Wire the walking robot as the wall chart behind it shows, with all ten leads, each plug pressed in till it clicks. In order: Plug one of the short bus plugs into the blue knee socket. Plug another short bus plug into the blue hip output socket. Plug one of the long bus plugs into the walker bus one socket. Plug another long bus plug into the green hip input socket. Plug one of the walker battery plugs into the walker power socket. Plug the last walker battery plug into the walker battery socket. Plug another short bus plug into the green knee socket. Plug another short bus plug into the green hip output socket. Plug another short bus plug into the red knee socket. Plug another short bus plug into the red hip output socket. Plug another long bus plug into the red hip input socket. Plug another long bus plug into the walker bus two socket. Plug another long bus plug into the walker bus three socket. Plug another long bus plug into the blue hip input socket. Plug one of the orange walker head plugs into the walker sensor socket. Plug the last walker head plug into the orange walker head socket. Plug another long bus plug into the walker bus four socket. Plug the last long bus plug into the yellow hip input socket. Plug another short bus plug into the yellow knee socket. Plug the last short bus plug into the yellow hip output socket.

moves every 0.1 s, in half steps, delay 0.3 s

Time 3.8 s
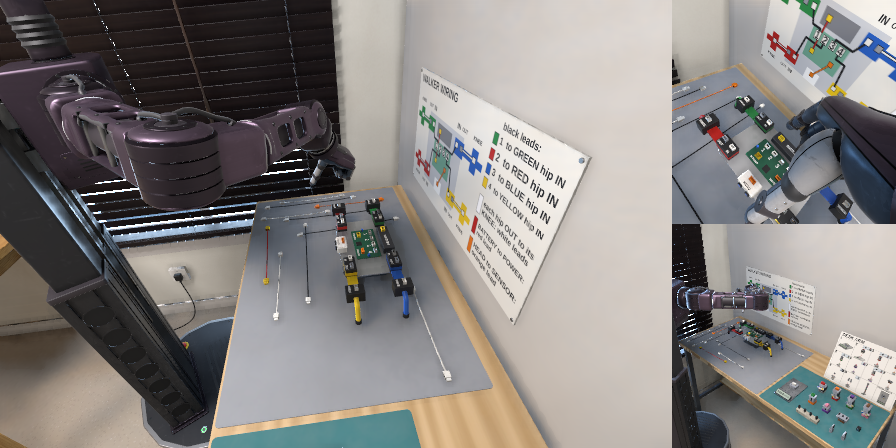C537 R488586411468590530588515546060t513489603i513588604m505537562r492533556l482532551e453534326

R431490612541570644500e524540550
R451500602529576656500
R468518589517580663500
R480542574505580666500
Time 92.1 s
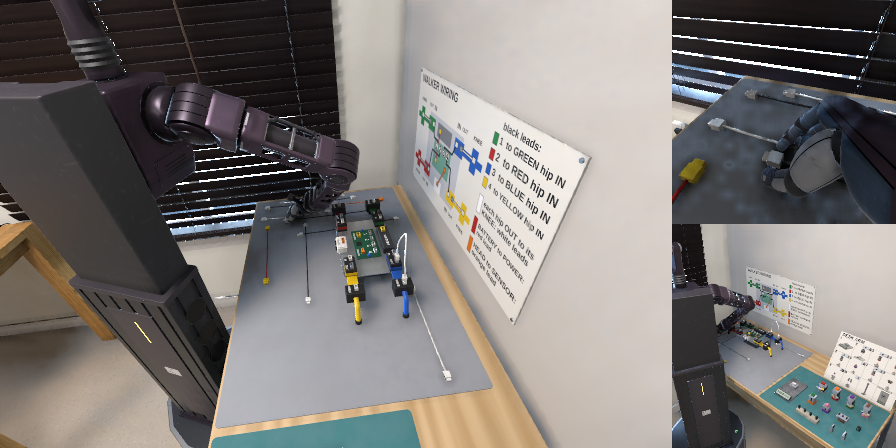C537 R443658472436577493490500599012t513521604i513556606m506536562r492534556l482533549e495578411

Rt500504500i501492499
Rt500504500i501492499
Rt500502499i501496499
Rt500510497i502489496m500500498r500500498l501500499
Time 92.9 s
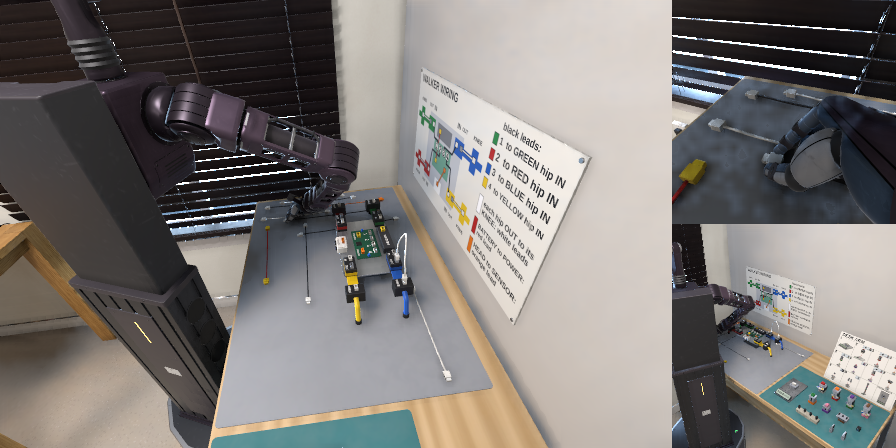C537 R443658472436577493490500599002t513527604i514548606m506536561r492534555l482533549e494578411

Rm500500497r500500498
Rr500500498l501501498
hold
R498500501t502520492m500500498r500500498l500500498
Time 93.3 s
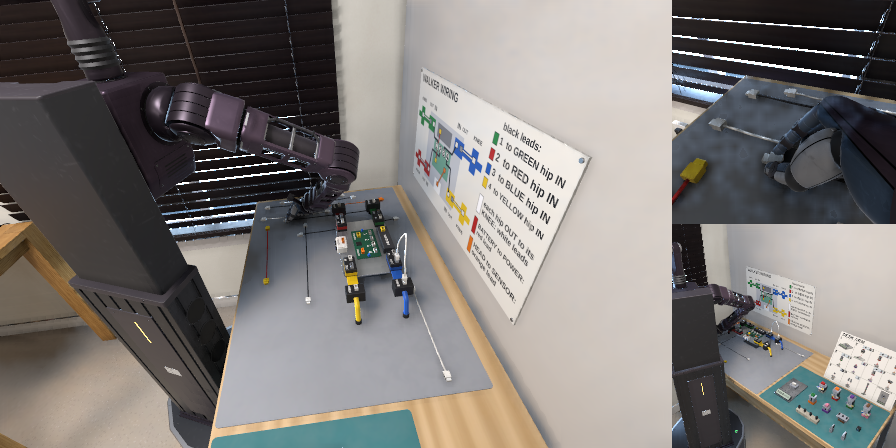C537 R443658472436577493490500599001t513528604i514548605m506537557r492534551l482533546e494578411

R498494501
R496484501
R488464501500498500500t501514495i501486494m500501498r500501498l500501499
R475444500t501508498i500491497
R458428499500496500500
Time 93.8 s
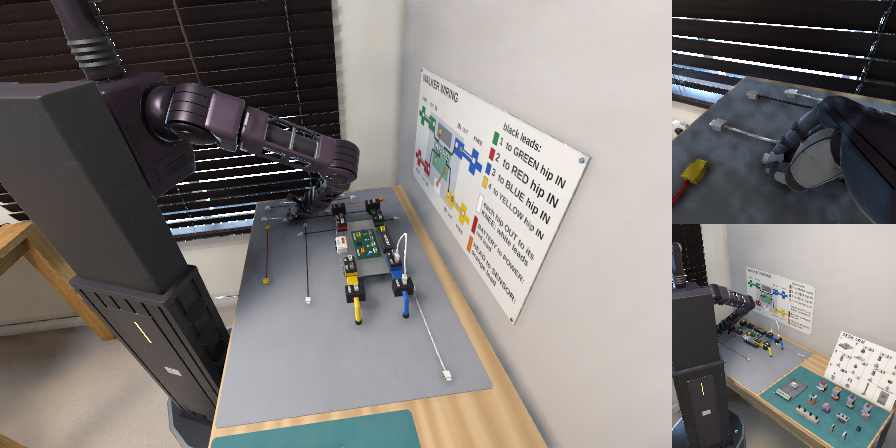C537 R443657472436577493490500599001t513528604i514548605m506537555r492534549l482533544e495577411

R444416499500496500500t502511497i502489496r500501499l500501500
R435412499500494500500t502514495i502487495
R432408500500494500500t502516494i503485494r499501500
R431410498500494500500t502518494i503483493r499501500
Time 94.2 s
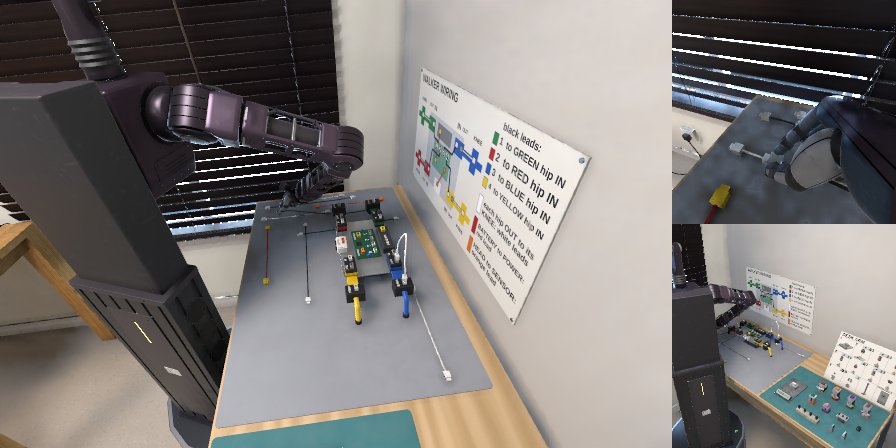C537 R435644472437577492487500599003t513527604i513549605m506538553r492535547l482535543e499567414

R431410498498494501500t502519493i504481492
R433414497499494502500t502520492i503480491
R439420498501494502500e493448543
R454440498500496500500e491460536
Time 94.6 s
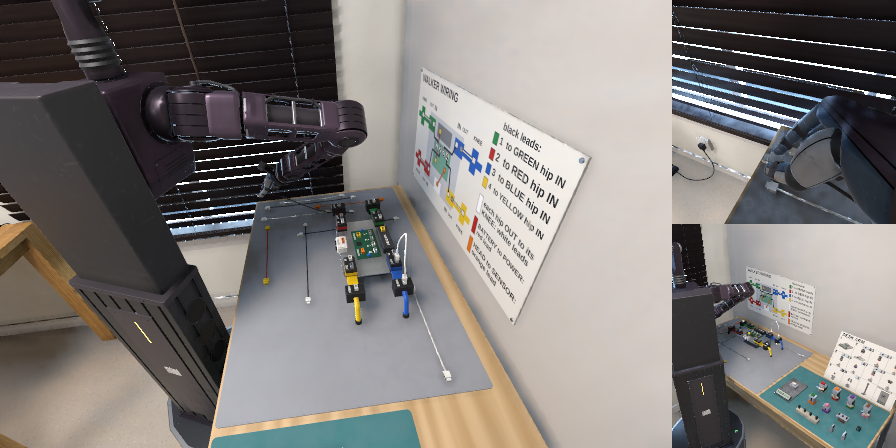C537 R422625471437577490484500599002t514528604i513548605m506538553r491536547l482535543e500556422

R467458501500496500500
R484480500
Rt502513496i500485494
Rt502508498i499490497
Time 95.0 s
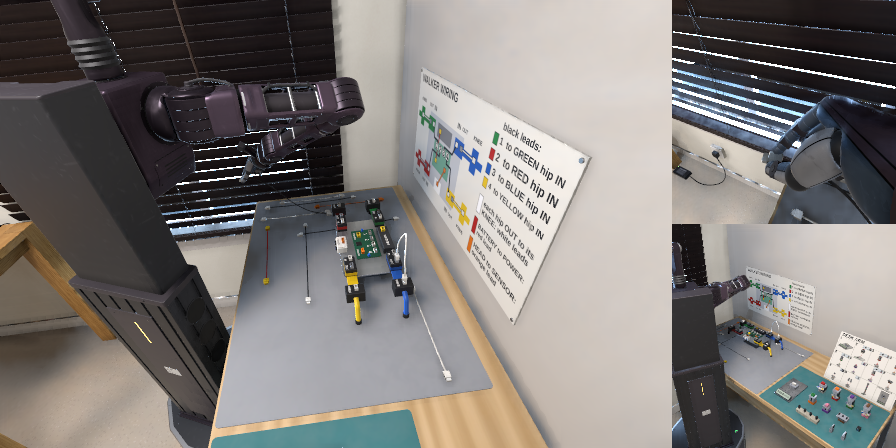C537 R412612471437577488481500598001t513529604i515549606m506538553r491536547l482535543e498547429

hold
Ri502491497
hold
hold
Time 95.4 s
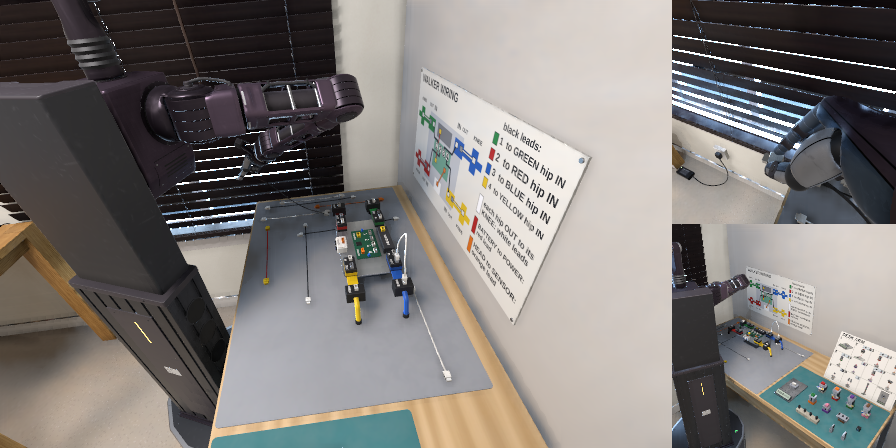C537 R412612471437577487481500598003t513528604i513549606m506538553r491536547l482535543e498547430

hold
B500501498
B498503491
B496507479
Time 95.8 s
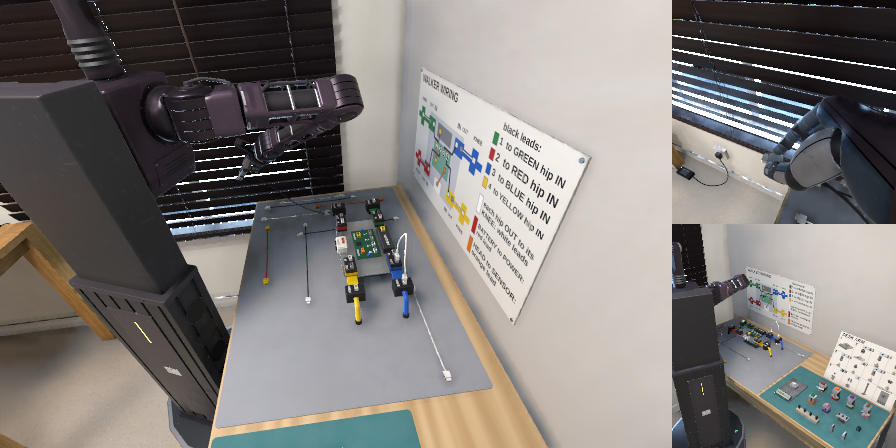C537 R412612471437577487480500598003t514527605i514549606m506538553r491536547l482535543e498547430

B494512465
B492516452
B490520441
B489522432
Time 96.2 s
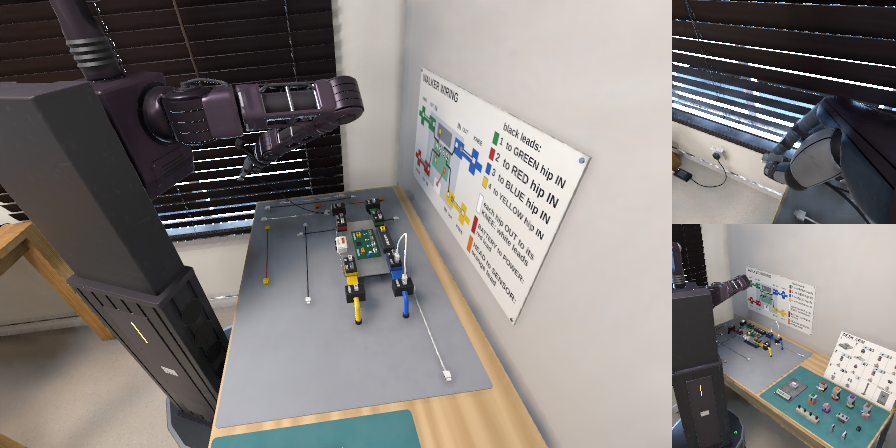C537 R413612470437577490484500599003t514527605i514549606m506538553r491536547l482535543e498547426

B488525426
B488526422
B488527420
R496500501 B488527420
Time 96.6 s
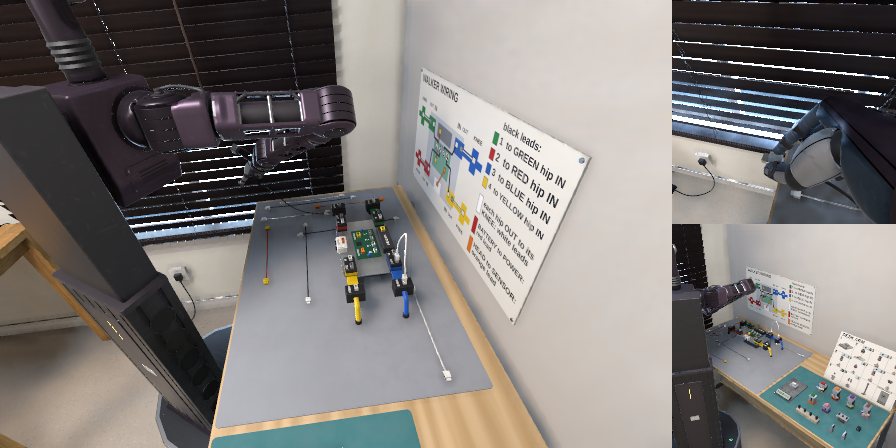C537 R417612462436577501502500600003t514527605i514549606m506538553r491536547l482535543e493547406

B488526424
B488524428
B489522435
B491518445
